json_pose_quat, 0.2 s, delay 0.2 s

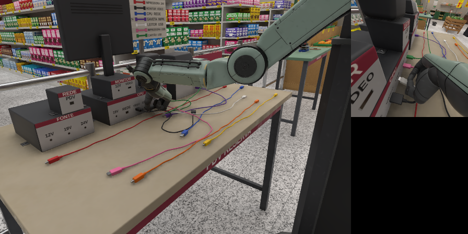R 97 -726 19, 1 -46 -89, -99 10 -7, 0, tips 21 50 129, 25 62 131, 8 52 83, -13 49 74. Base. Camera 760 -28 365, -71 -60 -37, -64 77 -3
{"arm": {"position": [0.097, -0.726, 0.019], "rotation": [0.153, 0.644, -0.727, 0.183], "gripper": 0.000, "thumb": [0.021, 0.050, 0.129], "index": [0.025, 0.062, 0.131], "middle": [0.008, 0.052, 0.083], "ring": [-0.013, 0.049, 0.074]}, "base": [0.000, 0.000, 0.000]}

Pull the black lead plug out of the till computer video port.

{"arm": {"position": [0.096, -0.733, 0.021], "thumb": [0.025, 0.064, 0.119], "index": [0.029, 0.049, 0.121], "middle": [0.008, 0.052, 0.077], "ring": [-0.013, 0.050, 0.069]}}
